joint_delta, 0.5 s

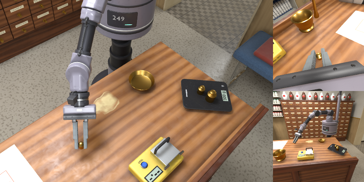R joints 13 83 50 79 16 79, 810 -115 933, 73 8 -68, 11 -99 0, 20. Torso joints 287. Camera 1257 14 1835, -62 6 -79, -1 100 8

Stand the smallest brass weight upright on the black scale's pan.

R460299799771545165490
